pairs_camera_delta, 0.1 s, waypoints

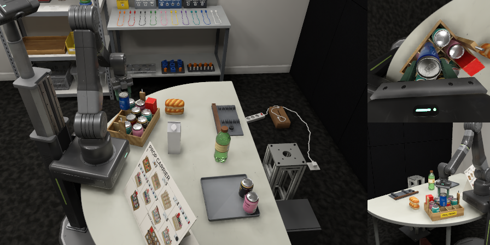R -335 -145 1690, -2 76 65, 88 -29 37, 58. Base. Camera 1184, 2 -76 -65

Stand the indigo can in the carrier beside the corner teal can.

position x=+0 y=+26 z=+22 grip=-10 | base forward=+0 left=+0 turn_left=+0.0
